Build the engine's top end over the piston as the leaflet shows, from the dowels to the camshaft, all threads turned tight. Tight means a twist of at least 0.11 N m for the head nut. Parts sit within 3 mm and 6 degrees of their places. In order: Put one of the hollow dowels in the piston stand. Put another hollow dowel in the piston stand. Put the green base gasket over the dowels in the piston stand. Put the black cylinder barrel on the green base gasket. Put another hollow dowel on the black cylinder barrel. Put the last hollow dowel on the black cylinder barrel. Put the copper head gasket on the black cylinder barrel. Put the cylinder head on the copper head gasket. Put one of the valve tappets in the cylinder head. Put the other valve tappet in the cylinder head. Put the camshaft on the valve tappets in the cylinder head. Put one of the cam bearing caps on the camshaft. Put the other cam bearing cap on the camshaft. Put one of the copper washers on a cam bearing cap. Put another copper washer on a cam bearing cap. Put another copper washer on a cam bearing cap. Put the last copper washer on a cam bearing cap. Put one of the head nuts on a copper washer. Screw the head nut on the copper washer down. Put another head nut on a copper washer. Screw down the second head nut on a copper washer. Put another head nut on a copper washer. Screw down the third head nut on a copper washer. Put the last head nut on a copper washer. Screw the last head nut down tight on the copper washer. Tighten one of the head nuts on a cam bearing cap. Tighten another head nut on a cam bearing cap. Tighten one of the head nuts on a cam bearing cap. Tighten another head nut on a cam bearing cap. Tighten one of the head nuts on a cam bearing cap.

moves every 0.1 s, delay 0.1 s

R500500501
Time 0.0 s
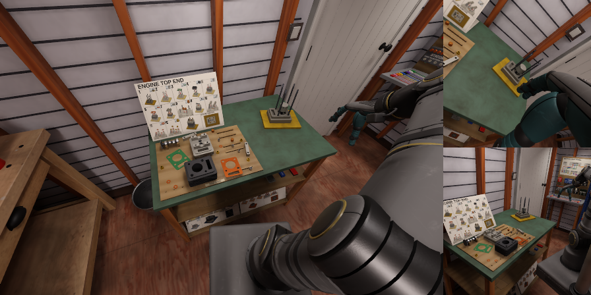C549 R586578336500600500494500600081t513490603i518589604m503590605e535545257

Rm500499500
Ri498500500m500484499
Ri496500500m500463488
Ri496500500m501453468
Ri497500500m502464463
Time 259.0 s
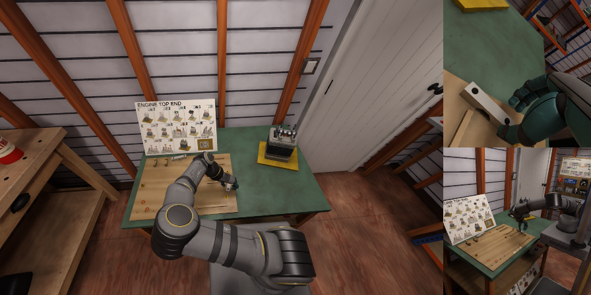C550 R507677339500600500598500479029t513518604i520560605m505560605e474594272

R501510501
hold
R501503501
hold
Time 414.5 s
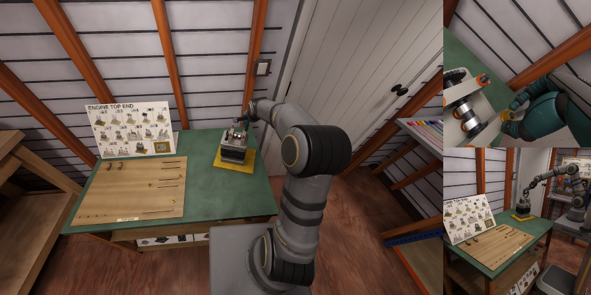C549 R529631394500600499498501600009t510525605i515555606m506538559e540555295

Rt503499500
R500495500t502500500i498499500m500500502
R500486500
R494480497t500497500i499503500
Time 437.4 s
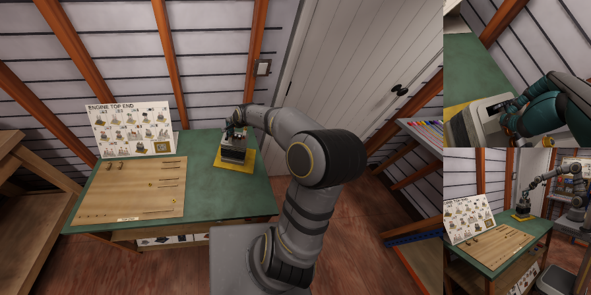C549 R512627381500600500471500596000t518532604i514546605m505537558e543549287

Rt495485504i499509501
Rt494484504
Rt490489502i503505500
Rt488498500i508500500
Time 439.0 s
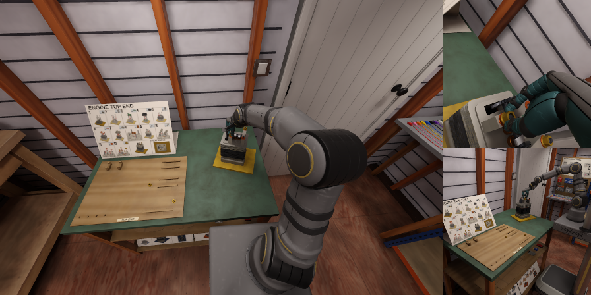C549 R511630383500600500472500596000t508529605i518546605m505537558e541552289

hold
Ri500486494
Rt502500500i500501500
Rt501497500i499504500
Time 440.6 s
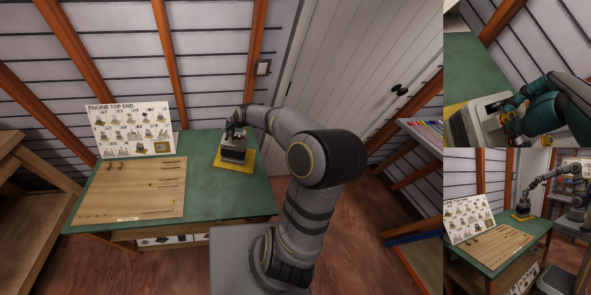C549 R511630383500600500472500596000t506530605i520544605m505537559e541552289

Rt511512496i497490495
Rt510513495i496489495
Rt510514494
Ri498487494
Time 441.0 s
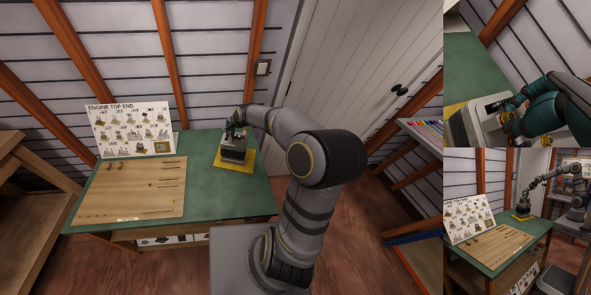C549 R511630383500600500472500596000t508529605i518546605m505537559e541552289

Rt508516494
Rt503500500i499501500
Rt501498500i499503500
Rt501496500i499505500
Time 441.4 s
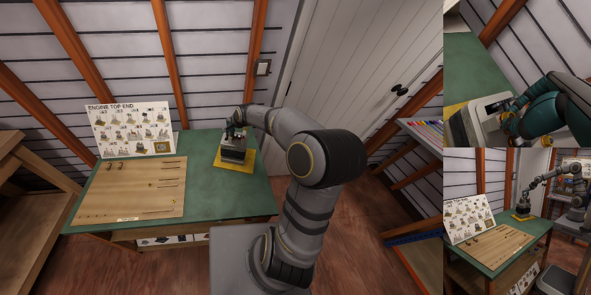C549 R511630383500600500472500596003t513528605i514549606m505537559e541552289

Rt499497500i500503500
Rt495498500i505502500
Rt491502500i509498500
Rt490505500i510495500
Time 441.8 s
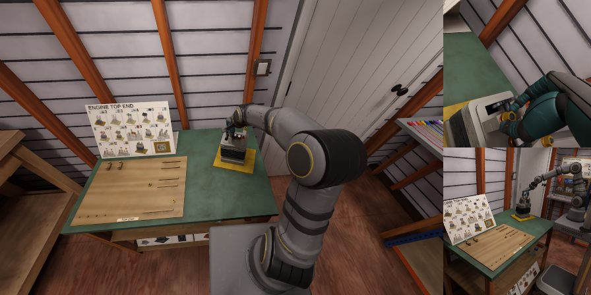C549 R511630383500600500472500596008t512524605i514553606m505537559e541552289

Rt494506499i506494499
Rt501509499i500492498
Rt508512498i495488496
Rt511514497i493486495
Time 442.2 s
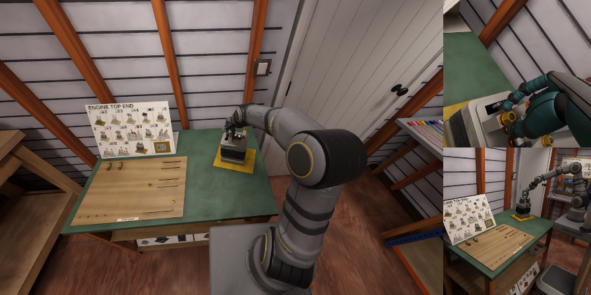C549 R511630383500600500472500596000t503529604i523546605m505537559e541552289

Rt512509498i495491497
Rt512509498i497492497
Rt512511497i499491496
Rt510512496i498490495
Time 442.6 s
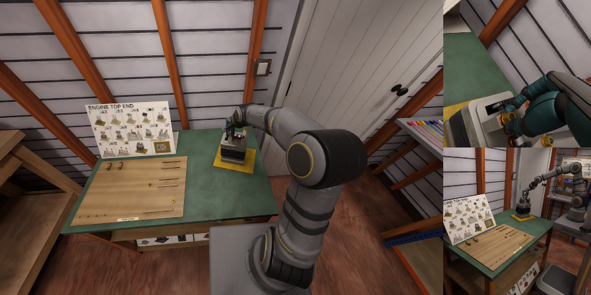C549 R511630383500600500472500596000t507529605i518546606m505537559e541552289

Rt510513495i498489494
Rt509514494i498487494
Rt508515494
hold
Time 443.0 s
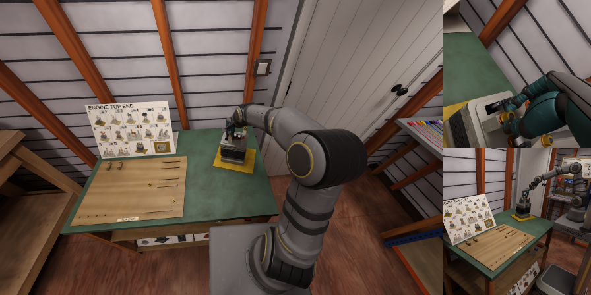C549 R511630383500600500472500596001t510528605i517547605m505537559e541552289

hold
Rt502499500i497502500
Rt502496500i497505500
Rt502496500i498505500
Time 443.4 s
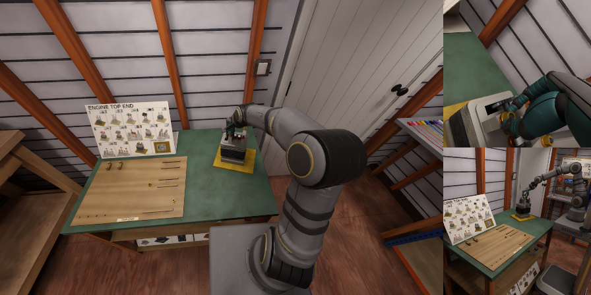C549 R511630383500600500472500596003t512528604i515548605m505537559e541552289

Rt498498500i503503500
Rt492500500i507500500
Rt490504500i510496500
Rt491505500i508495500
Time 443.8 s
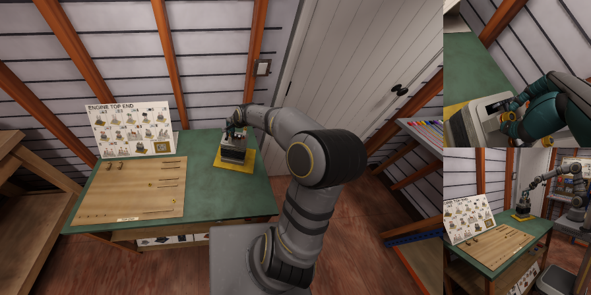C549 R511630383500600500472500596008t510524605i516553605m505537559e541552289

Rt498508499i503493499
Rt506511498i497489497
Rt511514497i493486495
Rt513509499i495490497
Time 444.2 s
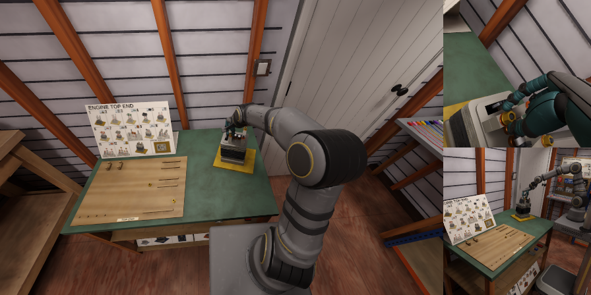C549 R511630383500600500472500596000t503530604i523544605m505537559e541552289

R500500501i496492497
Rt511511497
Rt507512496i497492496
Rt506513495i497491495
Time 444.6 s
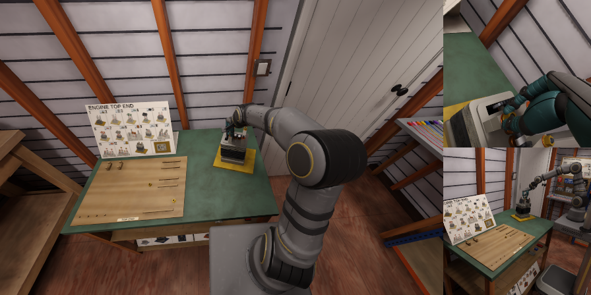C549 R511630383500600500472500596000t511529606i519543605m505537559e541552289

Rt505514495
Rt505514494
Rt503514494i499489495
Rt502514494
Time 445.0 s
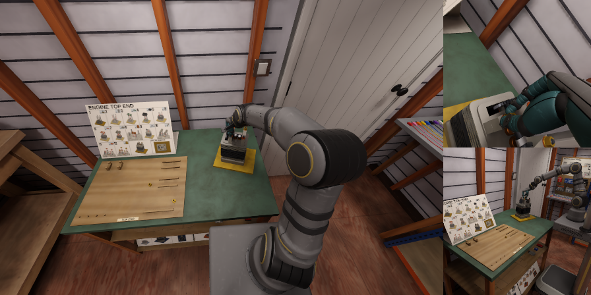C549 R512627381500600500471500596000t516530605i517545605m505537559e543549287

Rt495496501i497504501
Rt494488502i497508501
Rt495485503i498509501
Rt493490501i501506500
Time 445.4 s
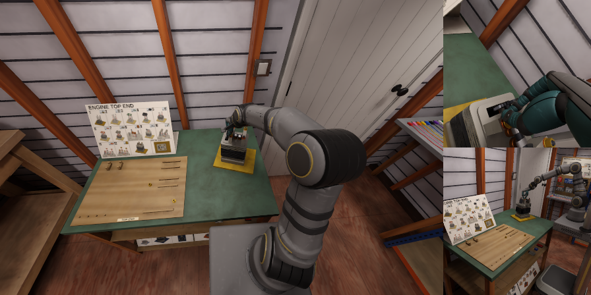C549 R512627381500600500471500596000t519534603i514548605m505537559e543549287

Rt490496500i505502500
Rt489502500i509498500
Rt489505500i509495500
Rt494506500i505494500
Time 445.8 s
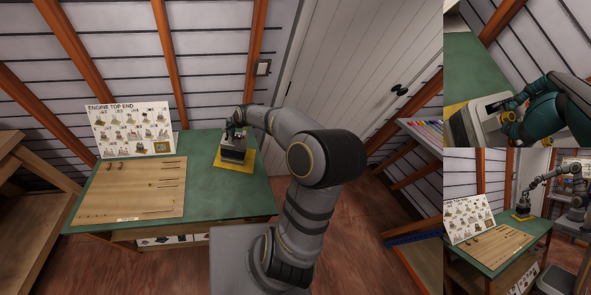C549 R511630383500600500472500596008t508525604i518552605m505537559e541552289

Rt503509499i499491498
Rt510513498i495487496
Rt511513497i494486495
Rt512508499i496491497
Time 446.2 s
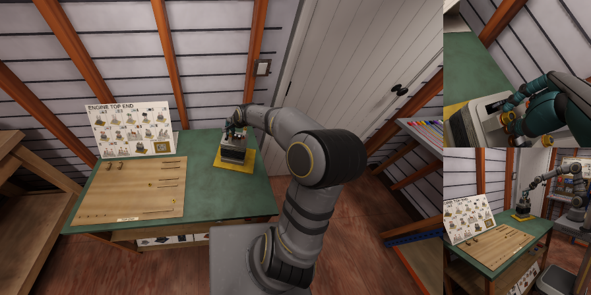C549 R511630383500600500472500596000t505531604i522544605m505537559e541552289

Rt512509498i496491496
Rt512510497
Rt511511496i496490495
Rt511512495i496489494
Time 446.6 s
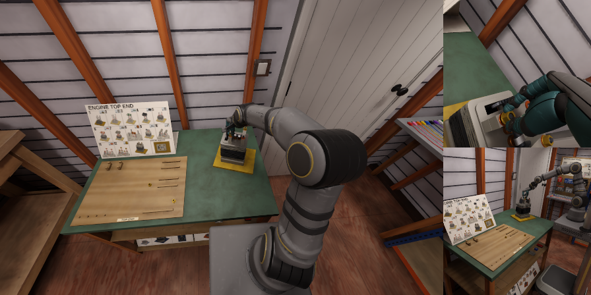C549 R511630383500600500472500596000t506530605i520545605m505537559e541552289

Rt511513495
Rt510515495
Ri500487495
hold
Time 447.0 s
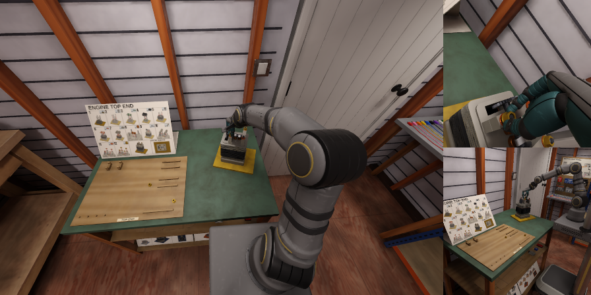C549 R511630383500600500472500596002t510528605i515547605m505537559e541552289

Rt503498500i498503500
Rt502495500i497505500
Ri499505500
Rt496498500i503502500
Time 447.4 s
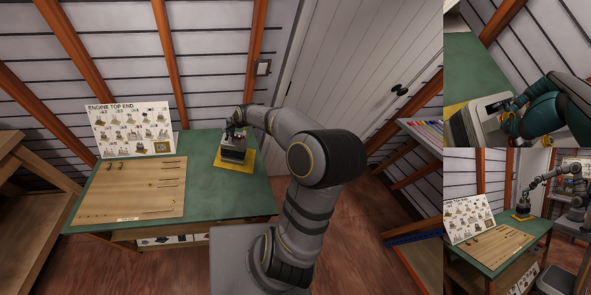C549 R511630383500600500472500596005t513526605i514550606m505537559e541552289

Rt492501500i508499500
Rt490505500i510496500
Rt492506499i507494499
Rt499508499i501492499
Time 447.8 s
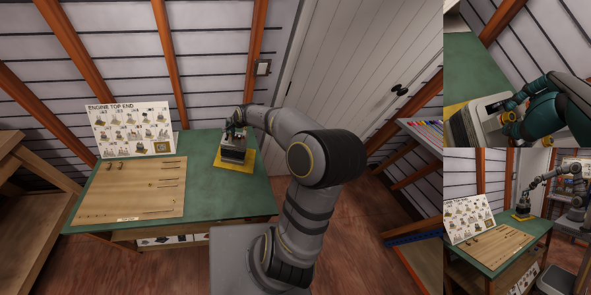C549 R511630383500600500472500596007t506525605i521551606m505537559e541552289

Rt507511498i496489497
Rt511514497i493486495
Rt513509499i496491497
Rt512509498
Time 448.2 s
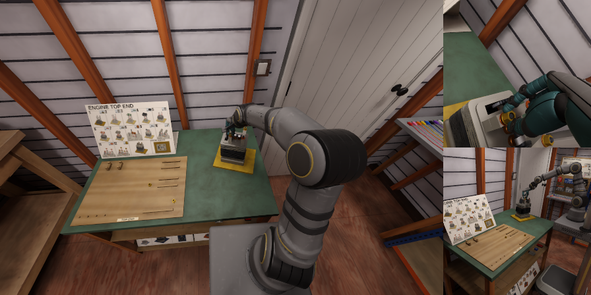C549 R511630383500600500472500596000t504531604i521544605m505537559e541552289

Rt512510497i498491496
Rt511512496i496490495
Ri496489494
Rt509514495
